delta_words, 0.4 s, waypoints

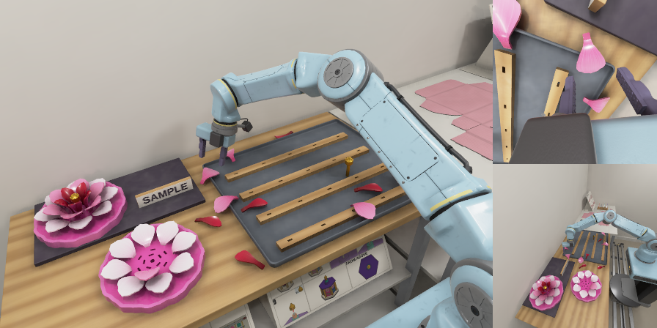R -114 550 780, -22 97 -13, -85 -12 51, 56. Base. Camera 615, -5 59 81, 100 8 0

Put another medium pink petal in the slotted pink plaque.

R left 11 down 37 near 6 tipnear 1 ccw 1 B500500500
